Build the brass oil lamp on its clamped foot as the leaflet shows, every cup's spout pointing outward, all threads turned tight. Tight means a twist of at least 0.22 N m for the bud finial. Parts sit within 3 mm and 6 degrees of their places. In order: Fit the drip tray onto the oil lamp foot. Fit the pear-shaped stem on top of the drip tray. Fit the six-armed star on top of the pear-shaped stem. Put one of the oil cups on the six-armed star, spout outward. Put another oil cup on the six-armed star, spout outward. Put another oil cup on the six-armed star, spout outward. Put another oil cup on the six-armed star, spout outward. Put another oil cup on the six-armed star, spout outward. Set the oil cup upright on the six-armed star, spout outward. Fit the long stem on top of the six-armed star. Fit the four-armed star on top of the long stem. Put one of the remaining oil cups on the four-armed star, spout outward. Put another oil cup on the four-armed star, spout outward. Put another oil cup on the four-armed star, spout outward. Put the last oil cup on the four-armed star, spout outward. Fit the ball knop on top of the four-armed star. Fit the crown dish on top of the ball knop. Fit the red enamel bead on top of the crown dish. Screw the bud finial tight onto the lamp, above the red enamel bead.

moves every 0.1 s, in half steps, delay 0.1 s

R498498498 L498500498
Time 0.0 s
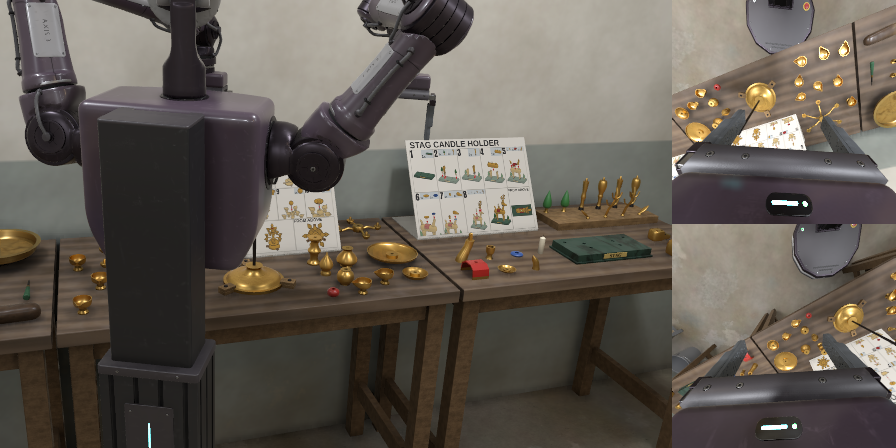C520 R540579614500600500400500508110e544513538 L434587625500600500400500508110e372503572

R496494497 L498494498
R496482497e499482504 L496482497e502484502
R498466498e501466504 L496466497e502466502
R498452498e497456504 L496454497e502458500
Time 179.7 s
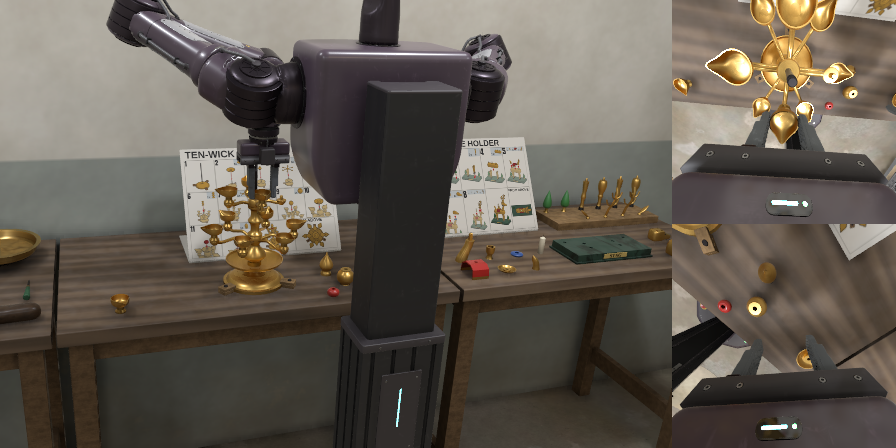C520 R533652663499600500530500596062e594542672 L468624633500600500593500536039e410525597

L500512497
hold
hold
hold
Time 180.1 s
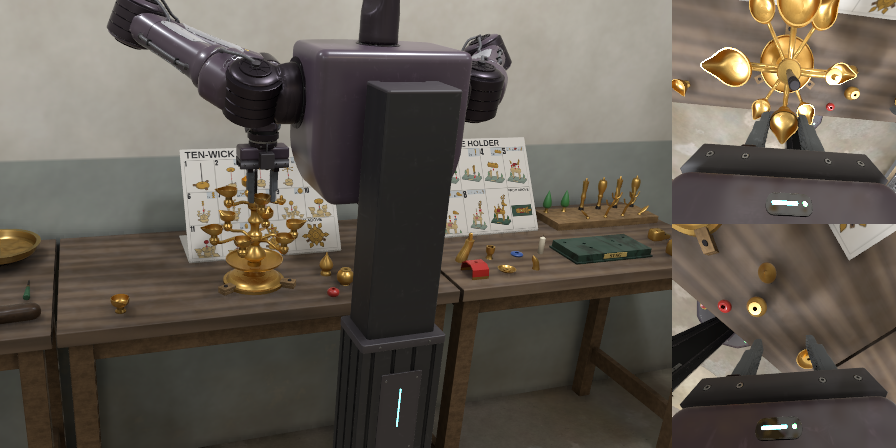C520 R533652663499600500530500596062e594542672 L468626633500600500593500536039e410527598

hold
hold
L502498497
hold
hold
L502500497500500500510
L502500497500500500509
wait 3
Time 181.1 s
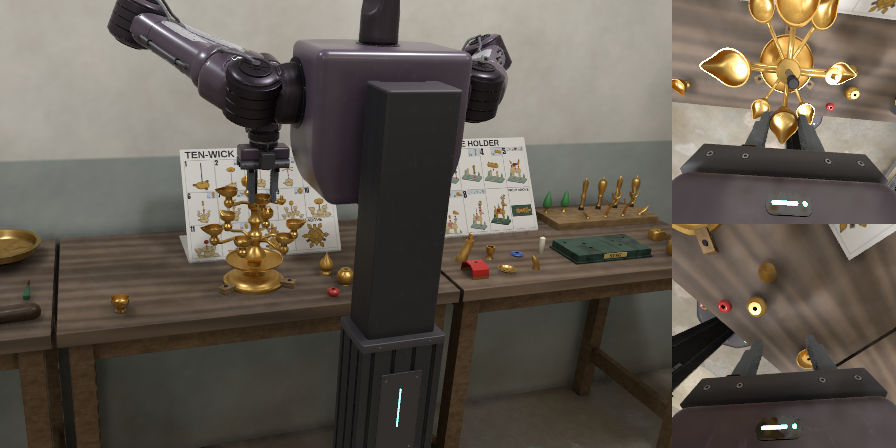C520 R533652663499600500530500596062e594542672 L468626633500600500593500536043e410527598

hold
L500496497
L500480497
L501462498
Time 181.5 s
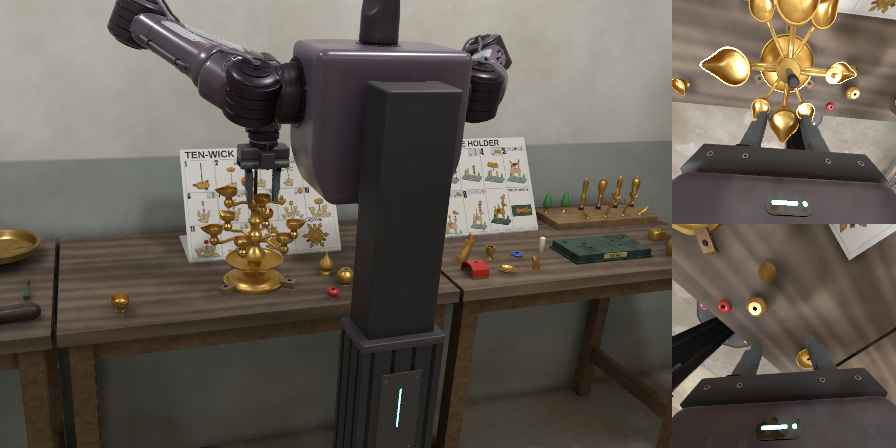C520 R533652663499600500530500596062e594542672 L468626632500600500593500536048e410527598

L501438498
L498424496e504460471
L487440491499498502500e500460466
L474472484499496502500e494474464
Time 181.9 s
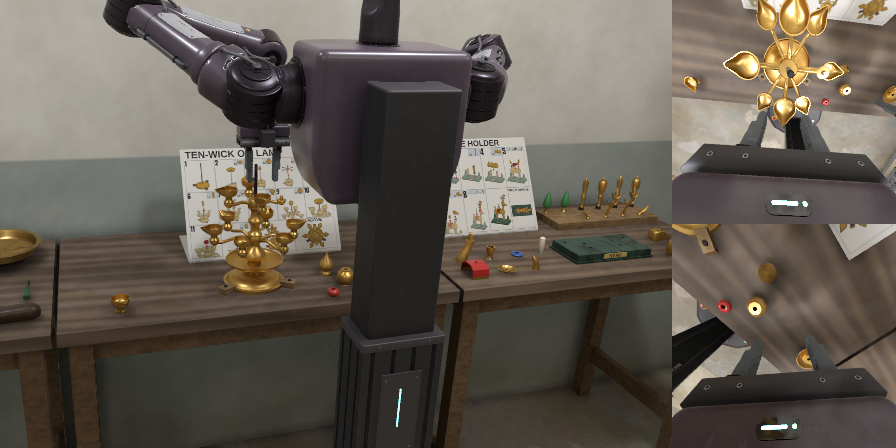C520 R533652663499600500530500596062e594542672 L467612632500600500593500536048e410520593

L455512477500492500500e479504458
L437544472500490500500e463532452
L424562465500490500500e459556448
L420572464500488500509
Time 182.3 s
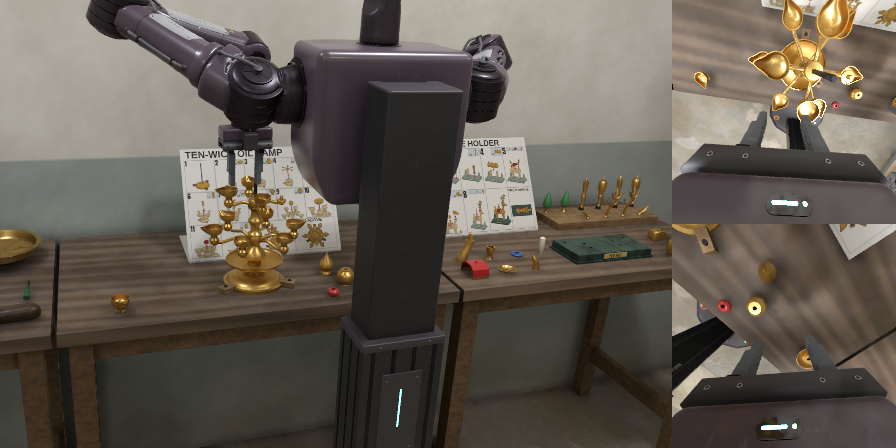C520 R533652663499600500530500596062e594542672 L456617627500600500591500541048e405521583

L415580464500488500500
L412586464502488501500e469574426
L410586465502486501500e477580419
L408584463500486500500e487580419
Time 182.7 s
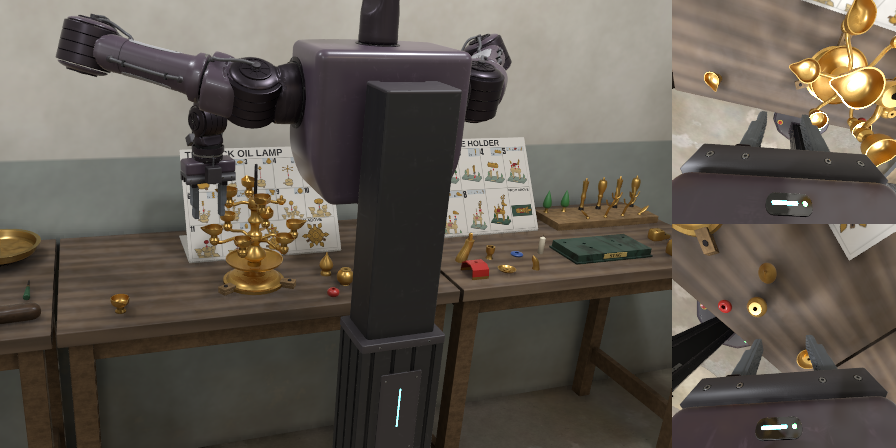C520 R532652663499600500530500596062e594542672 L437635620500600500587500550055e397536567

L404580463499486502500e495564428
L400576460500486503500e502546435
Re499504502 L401570456502488501500e509532440
L405566451502492501500
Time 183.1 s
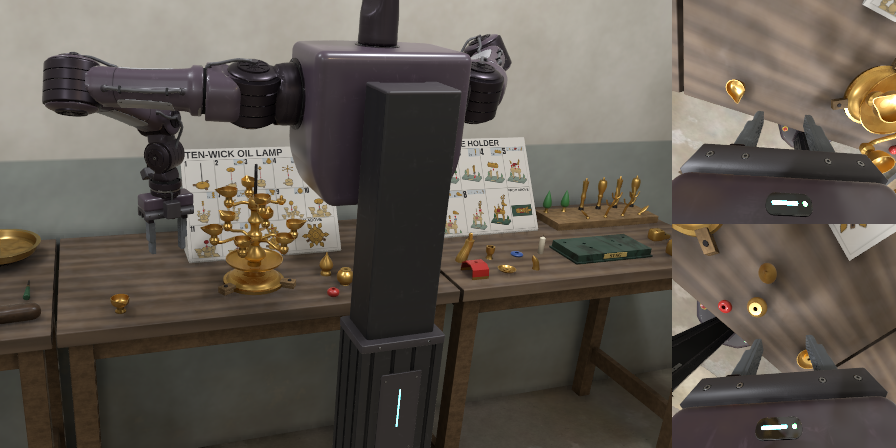C520 R532652663500600500530500596062e594542672 L415653611500600499581500559057e396551550

L413562450500494503500
L427554455500496503500
L452544468502498501500
L477534484502498501500
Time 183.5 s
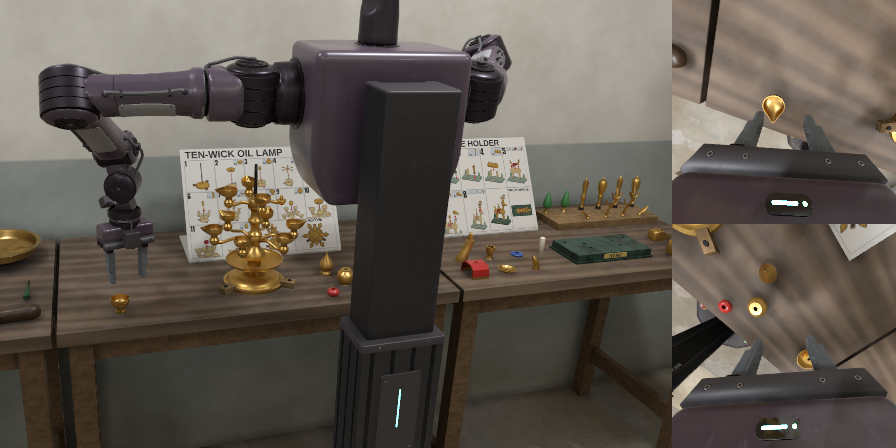C520 R532652663500600500529500596062e594543672 L397667601500600499579501562057e397554541

L494516495
L501502498
hold
hold
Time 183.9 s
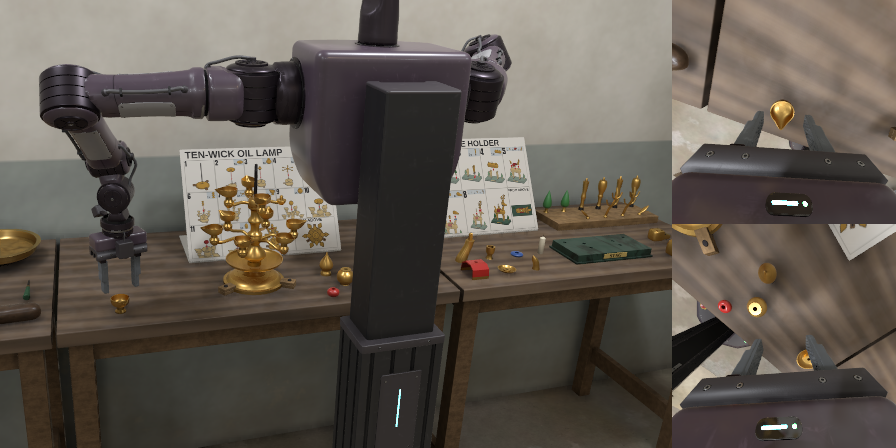C520 R532652663500600500530500596062e595543672 L395670600500600500578501562057e397554541

hold
hold
hold
L503498502
hold
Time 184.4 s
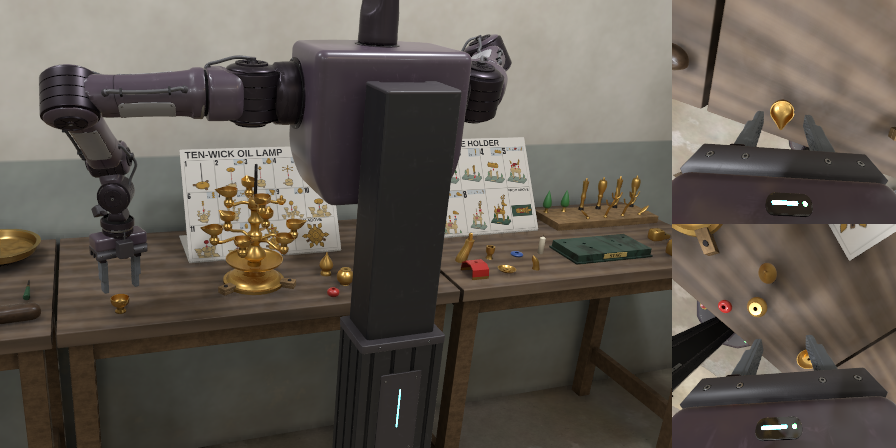C520 R532652663500600500529500596062e594543672 L395670600499600500578500562057e397554541

hold
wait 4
L499510494
L499522492
L500530493
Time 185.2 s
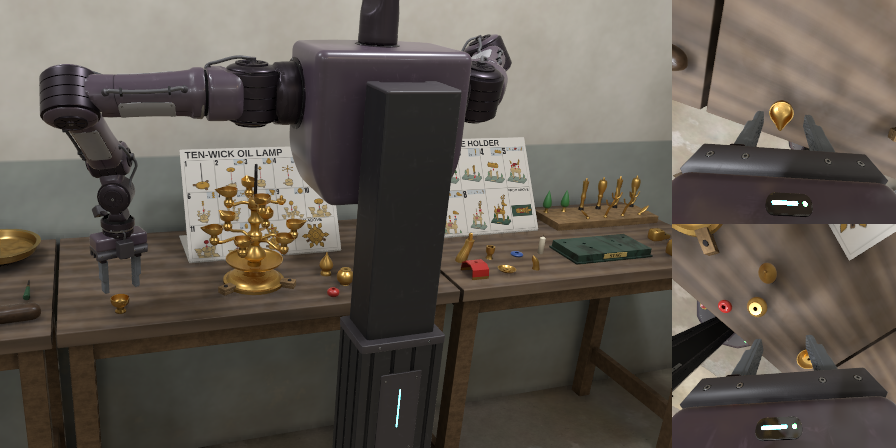C520 R532652663500600500530500596062e594543672 L395671600499600500578500562057e397554542

L500530497e498510520
L501524498e499512519
L503516500e498508513
hold
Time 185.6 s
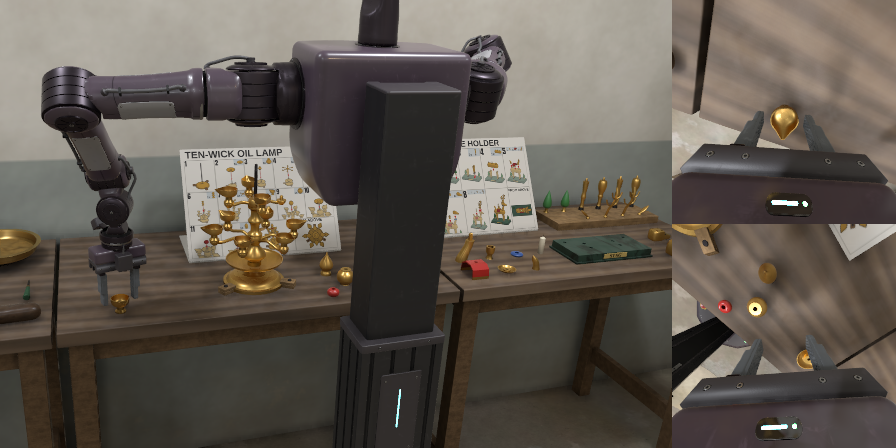C520 R532652663500600500530500596062e595543672 L394678599500600500578501562057e397556545

L501500498
L502498497500502500473
hold
hold
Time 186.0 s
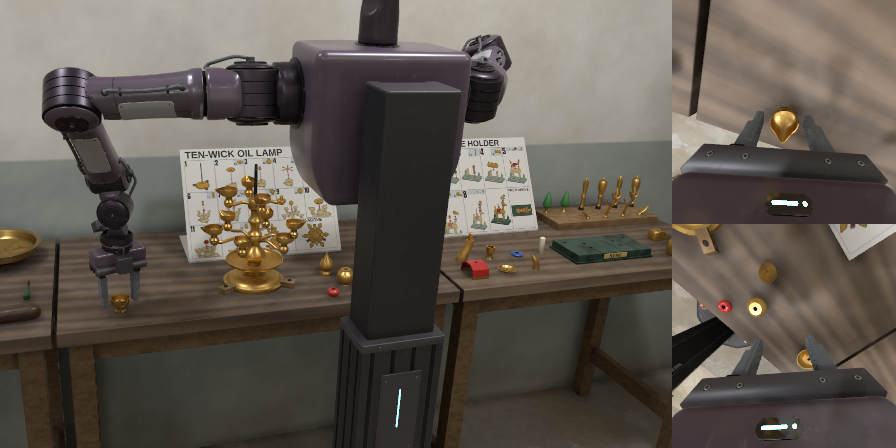C520 R532652663500600500529500596062e595543672 L394679599500600500579500562057e396556546

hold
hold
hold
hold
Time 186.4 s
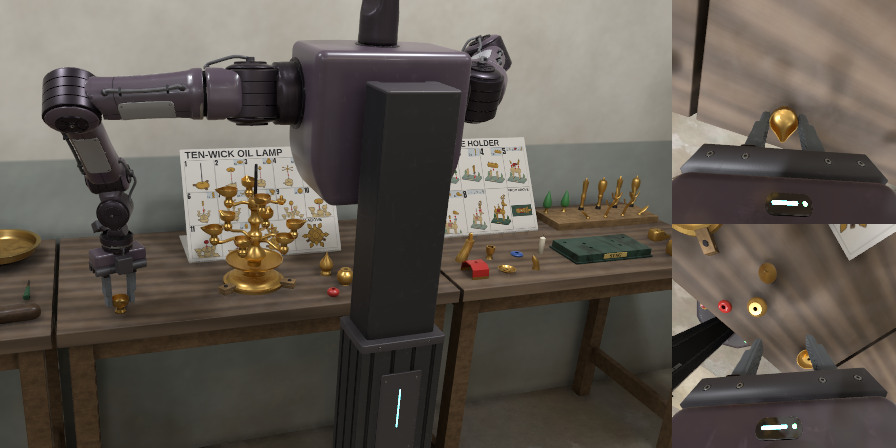C520 R532652663500600500530500596062e595543672 L394679599500600500579500562039e396556546

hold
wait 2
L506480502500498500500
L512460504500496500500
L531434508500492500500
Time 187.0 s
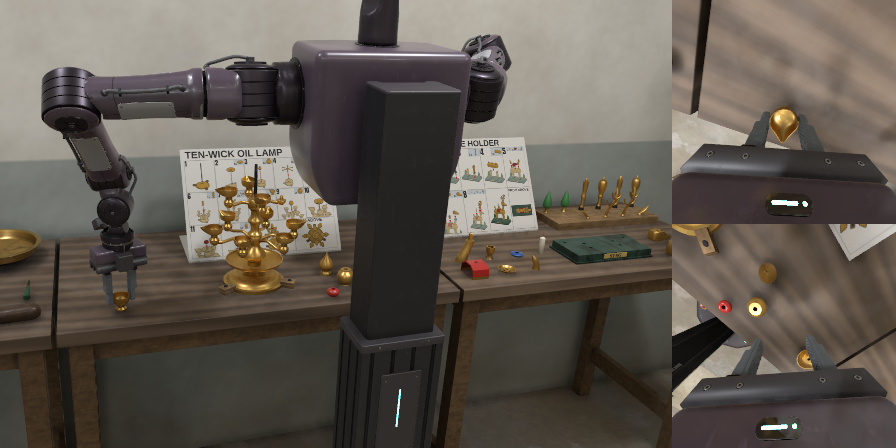C520 R532652663500600500530500596062e595543672 L395676599500600500578500562039e397556545

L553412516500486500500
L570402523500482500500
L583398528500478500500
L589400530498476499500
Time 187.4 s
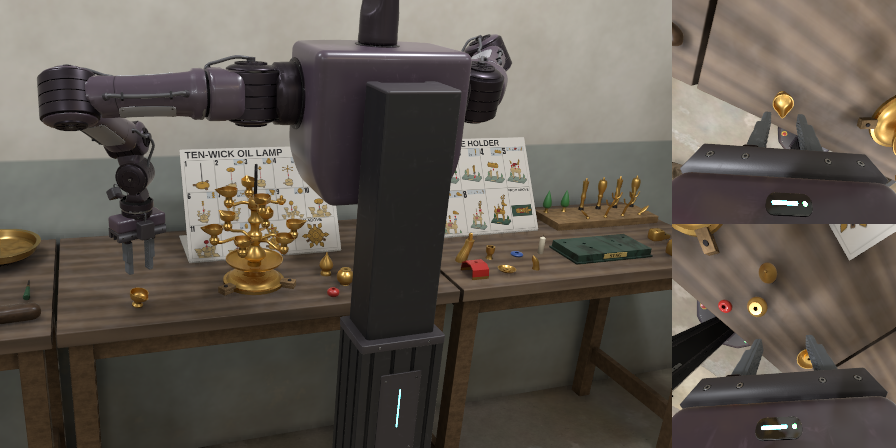C520 R532652663500600500530500596062e595543672 L407657603500600501570500571030e398554538

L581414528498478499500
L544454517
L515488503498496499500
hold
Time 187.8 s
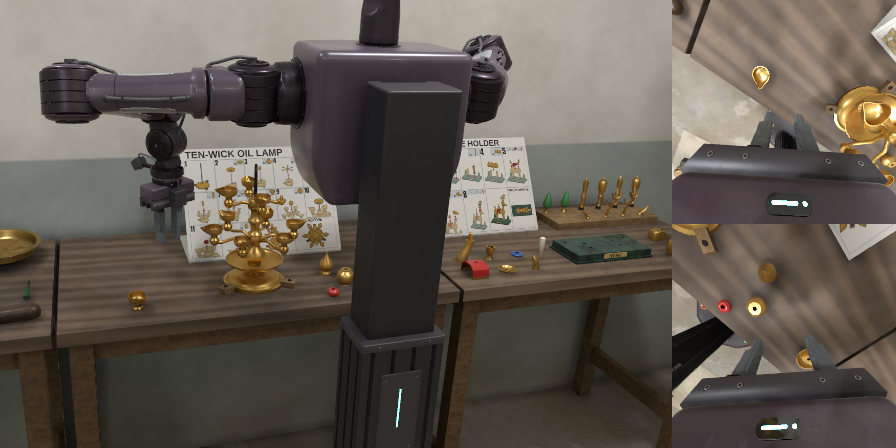C520 R533652663500600500530500596062e594543672 L420643608499600500561500579030e397553542

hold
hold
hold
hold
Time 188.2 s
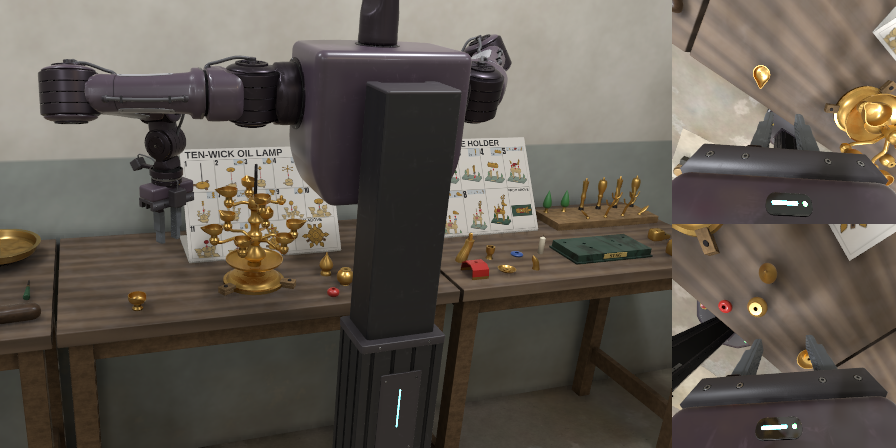C520 R532652663500600500529500596062e594543672 L420643608500600500561500579030e397553542

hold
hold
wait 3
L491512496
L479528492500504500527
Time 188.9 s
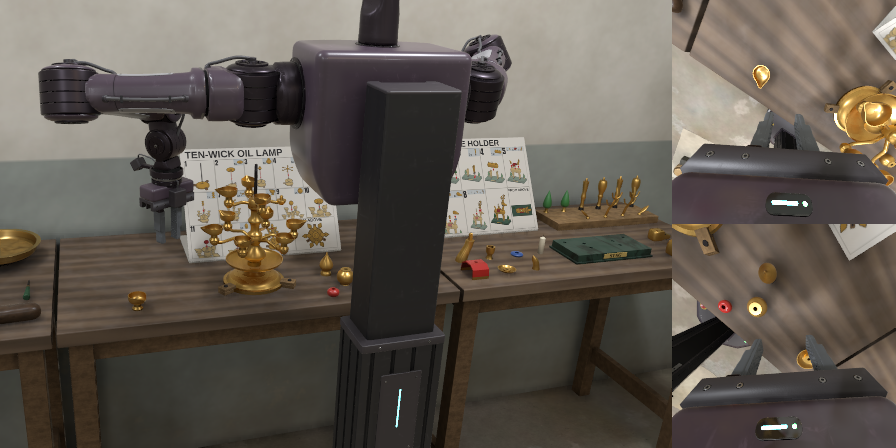C520 R532652663500600500530500596062e594543672 L420643608500600500561500579030e397553542

L461552486500508500500
L446572483502508501500
L440582481502508501500
L443580484502508501500
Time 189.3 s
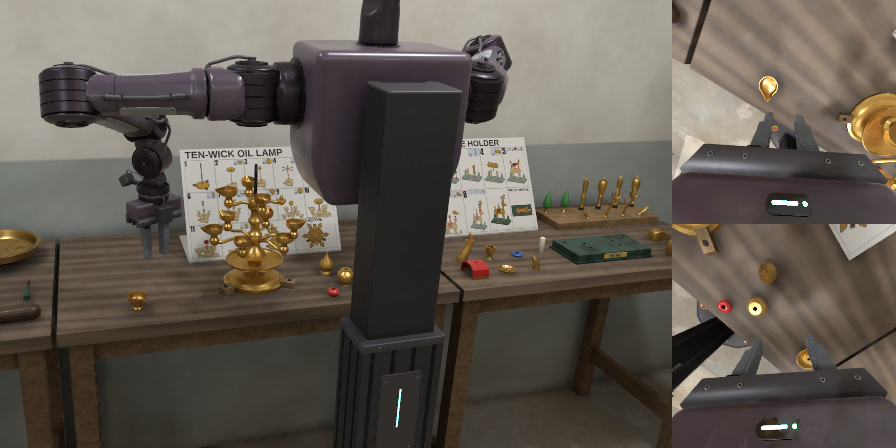C520 R532652663500600500530500596062e594543672 L411655606500600500564500577030e398554541

L464564489502506501500
L486542495
L498520499
hold
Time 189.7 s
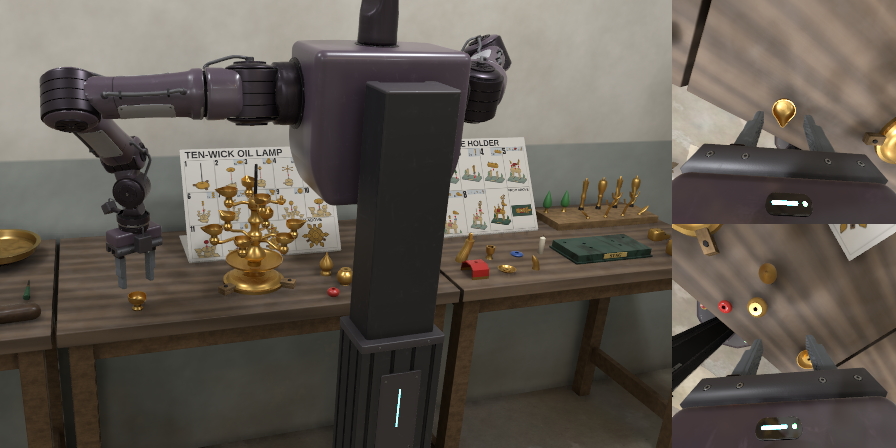C520 R532652663500600500529500596062e595543672 L402669604500600500568500574057e397556543

hold
hold
hold
hold
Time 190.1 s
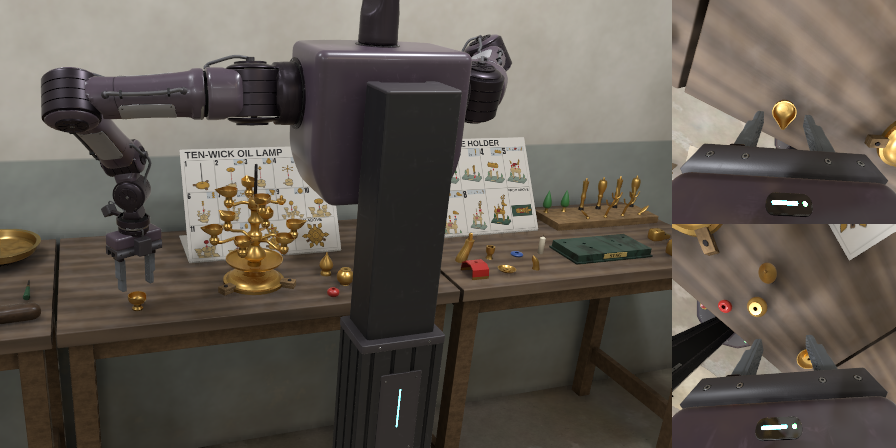C520 R532652663500600500530500596062e595543672 L402670603500600501568500574057e397556544

hold
L504510498499502502500
L504524498
L503532500498500499500
L502530501
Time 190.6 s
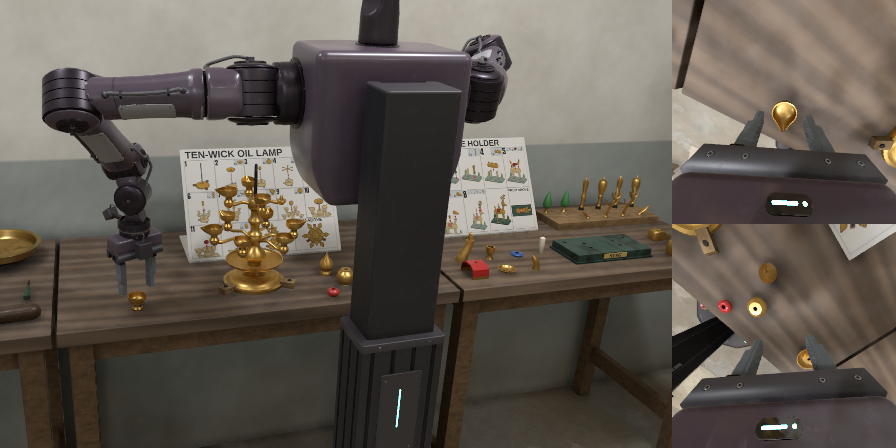C520 R532652663500600500530500596062e595543672 L402673603499600500568501573057e397556546

L503524500
L502516497
L502508497
hold
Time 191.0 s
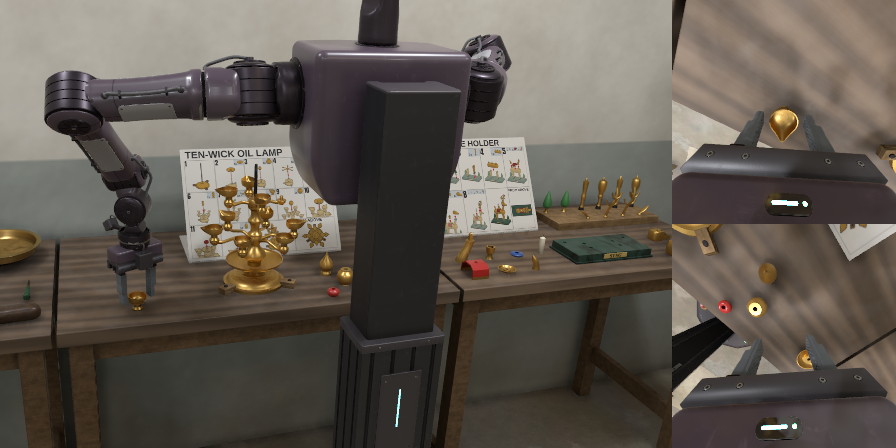C520 R532652663500600500529500596062e594543672 L402679604500600499568501573057e396558549

hold
L502498501500500500473
hold
hold
